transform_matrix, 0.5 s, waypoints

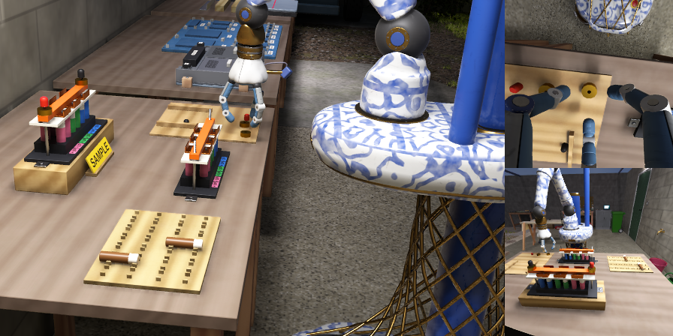R 387 -115 55, 0 -1 -100, 40 92 -1, 55, tips 0 -36 146, 31 18 147, -31 18 147. Base. Camera 265 1389 557, 6 -92 -39, -99 -9 5
matrix: -0.919 0.395 0.004 0.387 0.395 0.919 -0.008 -0.115 -0.007 -0.006 -1.000 0.055; gripper: 0.055; thumb: 0.000 -0.036 0.146; index: 0.031 0.018 0.147; middle: -0.031 0.018 0.147
base: 0.000 0.000 0.000

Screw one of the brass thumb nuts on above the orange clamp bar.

matrix: -0.918 0.396 0.004 0.387 0.396 0.918 -0.008 -0.114 -0.006 -0.006 -1.000 0.026; gripper: 0.037; thumb: 0.000 -0.027 0.146; index: 0.022 0.013 0.147; middle: -0.021 0.012 0.147
